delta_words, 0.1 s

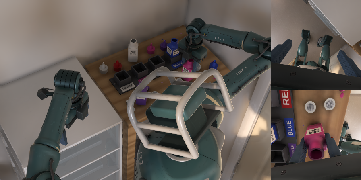R 262 1267 1197, 1 100 0, 74 -1 -68, 41. L -152 1062 741, 0 100 0, 45 0 89, 110. Base. Camera 1336, 2 77 64, 100 -3 0

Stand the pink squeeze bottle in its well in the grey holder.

R up 5 close 5 B500500500
